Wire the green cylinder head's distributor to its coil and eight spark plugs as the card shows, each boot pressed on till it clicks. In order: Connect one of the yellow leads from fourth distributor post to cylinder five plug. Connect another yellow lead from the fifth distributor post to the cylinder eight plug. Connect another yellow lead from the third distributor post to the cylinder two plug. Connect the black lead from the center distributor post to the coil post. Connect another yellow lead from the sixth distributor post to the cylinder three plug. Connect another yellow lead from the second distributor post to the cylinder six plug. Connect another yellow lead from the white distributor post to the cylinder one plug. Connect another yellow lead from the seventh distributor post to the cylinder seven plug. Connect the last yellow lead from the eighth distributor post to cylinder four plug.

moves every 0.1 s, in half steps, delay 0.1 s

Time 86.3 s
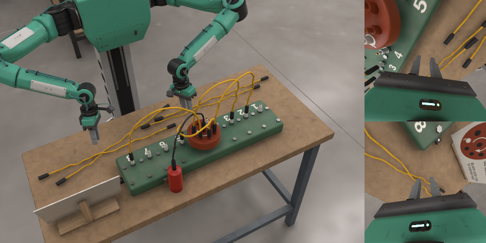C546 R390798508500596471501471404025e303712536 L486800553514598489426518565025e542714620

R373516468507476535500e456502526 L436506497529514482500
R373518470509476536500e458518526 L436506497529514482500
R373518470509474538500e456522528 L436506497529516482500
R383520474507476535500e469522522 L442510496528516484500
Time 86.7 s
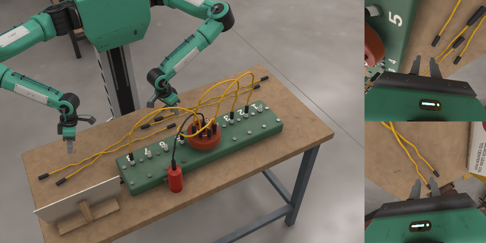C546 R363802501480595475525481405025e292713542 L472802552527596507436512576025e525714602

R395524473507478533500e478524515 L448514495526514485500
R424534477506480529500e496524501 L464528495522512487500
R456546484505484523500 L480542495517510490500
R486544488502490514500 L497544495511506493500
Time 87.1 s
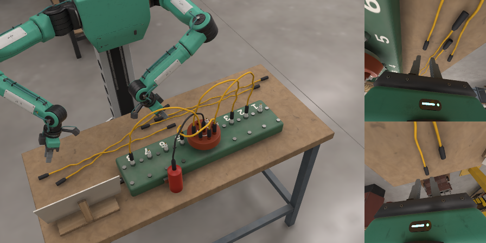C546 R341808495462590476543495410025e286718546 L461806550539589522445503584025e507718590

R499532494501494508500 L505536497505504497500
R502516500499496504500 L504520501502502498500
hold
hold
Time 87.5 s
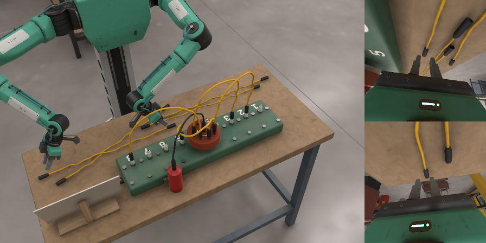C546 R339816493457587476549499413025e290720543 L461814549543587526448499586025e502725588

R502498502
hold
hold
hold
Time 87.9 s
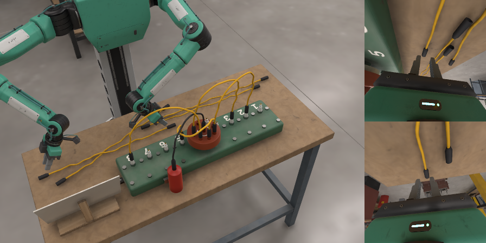C546 R339816493457587475549499413025e290721543 L461814550543587526448500586025e502725588

R505496505 L506498503
hold
hold
hold
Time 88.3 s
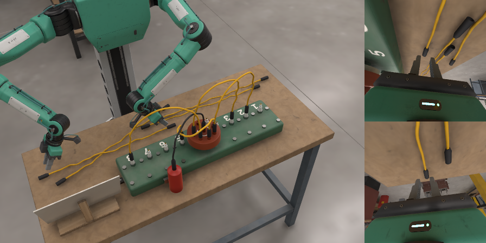C546 R340816493457587475549499413025e290720543 L462814549543587526448500586025e503724588

hold
R496506497500502502500 L505508507498502500500
R493514493 L511518512498506500500
R489526490502504502500 L516530514500508500500
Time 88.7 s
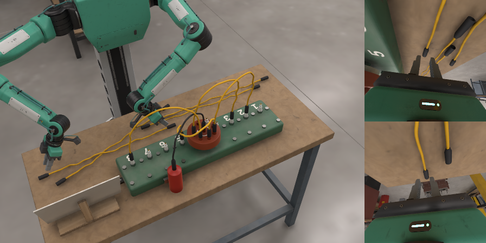C546 R339817493456587475548499412025e291721543 L462815550543587525449500586025e503725588

R486532488 L518536517500508500500
R483532490500502500500e506526497 L520536515
R483530492e498524502 L518532513
R484526496 L515526510e502514502
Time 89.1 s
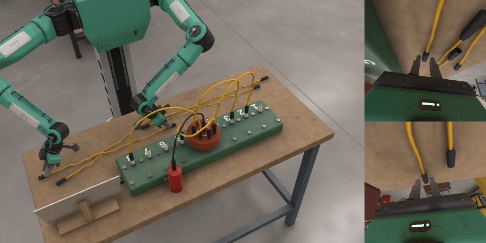C546 R336824490455587477546501411025e292724542 L466823552544587523453500588025e505728589

R490518497e506514497 L509522509
R496510499e506512497 L505512505
R497510504e505508497 L503510505
Re505502497 L502502502
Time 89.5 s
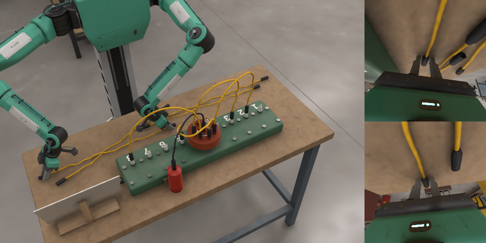C546 R334828489455587477546500411025e292727542 L467827554544587523453500588025e506730590

hold
hold
hold
R500502502500500500475 L502500502500500500475
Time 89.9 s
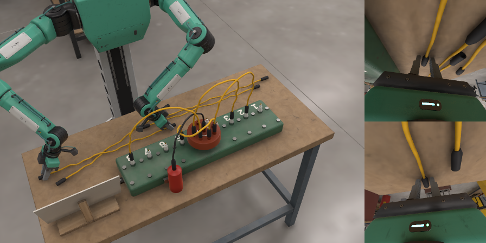C546 R334828489456587477546500411025e292727542 L467827554544587523453500588025e506731590

hold
hold
R502500498
hold
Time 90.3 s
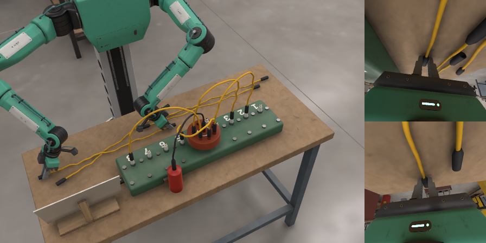C546 R334828490455587477546501411015e292727542 L468827554544587523453500588015e506731590

R502492500498500498500 L500492500498500500500
R504480503499502496500 L500480500496498501500
R507460505499504490500 L500460500491496505500
R515442508498508486500 L502442502489492509500
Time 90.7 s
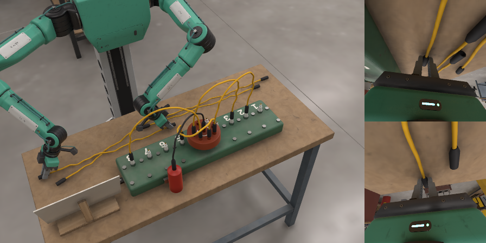C546 R334826489457587477546499411015e291726542 L467825553543587522452502588015e506730590

R529434512499512478500 L513428506482490512500
R542434516498514471500e489492509 L531420508476486515500e573440544
R558434518499518465500e480482515 L547412511471484520500e590436565
R570434518497520461500 L559408512469482522500e599440584
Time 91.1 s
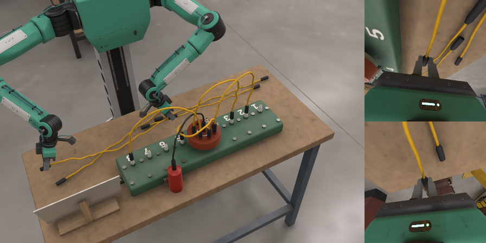C546 R341813491471593480537491407015e285723547 L471809554534593512445510583015e518720596

R576436519498520457500 L565410513466480524500
R580444517498520457500 L565420513466478524500
R585452514496522455500 L566432507464478523500
R591460511496524453500 L570442502462478525500
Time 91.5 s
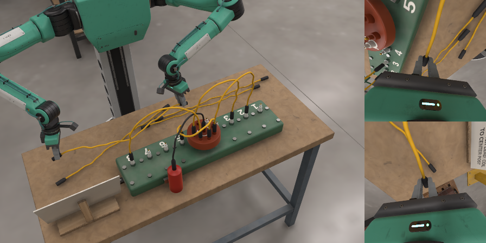C546 R358801494497598480517481403015e281721550 L485791556517598491431518570015e539709617

R593466511498522453500 L571452500462478525500
R598466509498522453500e509500491 L573454498460478525500
R600468508496522453500e514498488 L573456496460478525500
R602468506496524453500 L574458494460478525500
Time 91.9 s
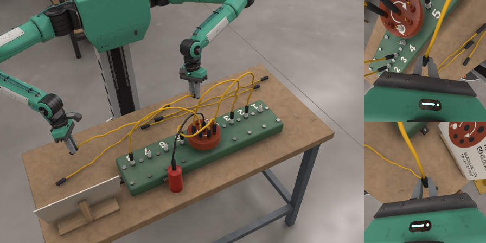C546 R377794496525594477494478403015e281721550 L500781555503594466417522552015e554710642

R604472508496522455500 L568464491462480525500
R606476511498520457500 L558468488464480523500e517520579
R608484519497518461500 L542474488469482520500
R611486528498516467500 L524482487473484517500
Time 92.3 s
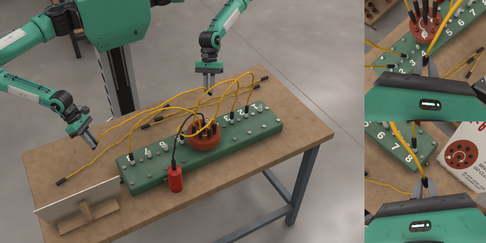C546 R399789498549582469471482406015e286722547 L514773553495582442407518533015e560715663

R614490536498514473500 L512490488478486515500
R616492540497512475500 L506490485478488513500
R615492542497512475500e576540458 L504492486480490513500
R617492542500512474500 L502490486478488513500
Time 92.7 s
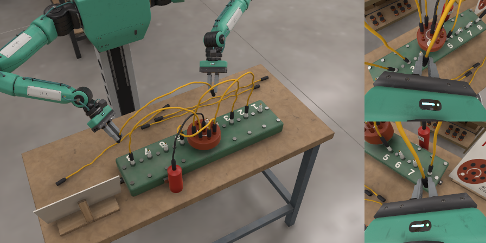C546 R424787505560570462459487410015e298728539 L516771550493570429403512522015e561718670

R618490541500512474500 L504492486478488513500
R610492537497512475500 L502492484480488511500
R595496529497510479500e583556481 L501494476484490510500
R576500517498508484500 L499500465487492508500
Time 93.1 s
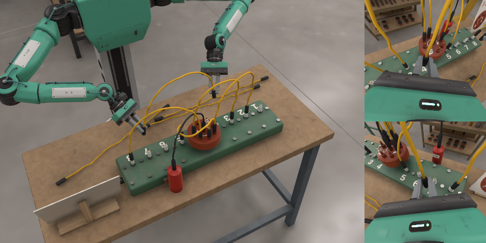C546 R448786513568559456449494414015e315740532 L517769546493559419401506513015e561723673

R555504499500506488500 L496504453489494507500
R538510489499504492500 L494508443494496503500
R529512482499502494500 L490510438496498501500e490514438
R527512481501502496500 L491510436496498501500e487512434
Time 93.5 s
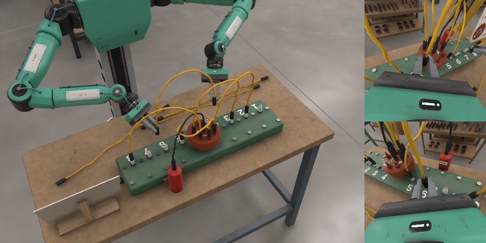C546 R459787512571553453446498416015e327748530 L517771535494554416400502509015e561728666

R525508481501502496500 L492510438494498501500e486516440
R524508485499502496500 L494510445496498501500e485518445
R518506488499502496500 L494506459496498501500e488514458
R511504493 L496502473
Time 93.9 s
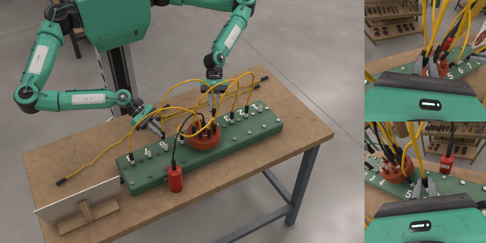C546 R465790508571551452444499417015e332751530 L516773523494551414400501508015e558731654

L497500490
R500498500
hold
hold
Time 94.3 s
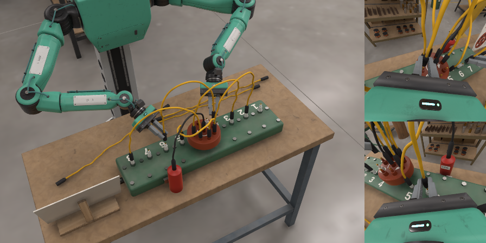C546 R466790507572550452444500417015e334752530 L516774520494550414400501507015e557731651

hold
hold
R495498503 L496498501
R494498503
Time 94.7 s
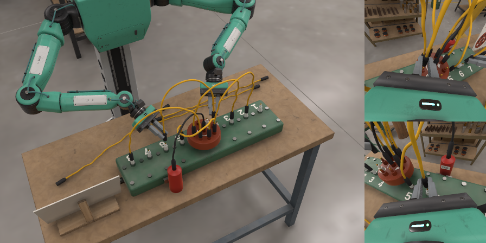C546 R466790507572550452444500417015e334752530 L516774520494550414400501507015e557731651

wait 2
L498498502
hold
R498502502 L498500502
R500508502 L498508502500500502500
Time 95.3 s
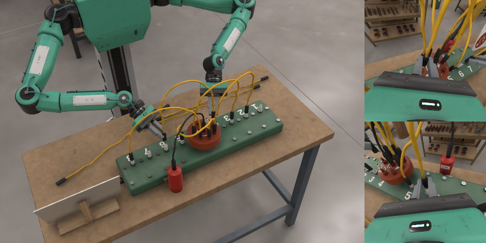C546 R466791507572550452444500417015e333752530 L516774520494550414400501507015e557732651

R500514502 L498516502
R502520502 L497522504
R500522502500500498500 L497522504
R500524502 L498522502
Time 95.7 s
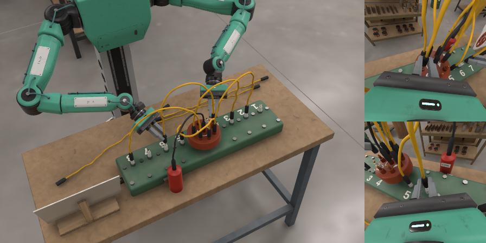C546 R466794507572550452444500417015e334754531 L516778520494550414400500507015e557734651

R498522502 L498522502
R500522502 L496522501
R498526502e508512503 L498526502
R500536500e508514503 L498538502
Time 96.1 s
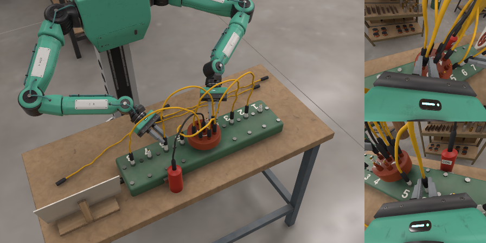C546 R466798508572549451444500417015e334757532 L515781520494549413400500507015e556737651

R500536500502500502500e508514503 L498546502
R500540500e508512503 L496546497
R500528500 L496528497
R500520500 L496518497
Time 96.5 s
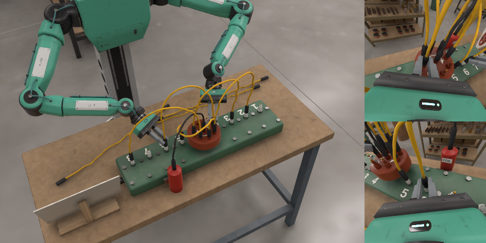C546 R466800508573547451444500417015e334760533 L516784521494548412400500507015e556740651

R500512500 L496510497
R500502500 L496500497
R500496500 L496496497
L496494499
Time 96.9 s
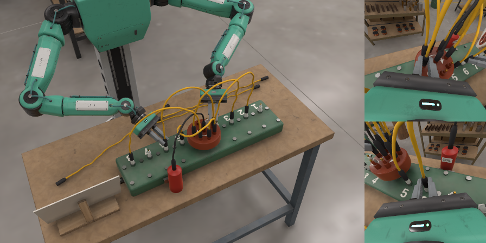C546 R466800508572549451444500417015e334759532 L516784520494550414400500507015e556739651

hold
hold
hold
hold
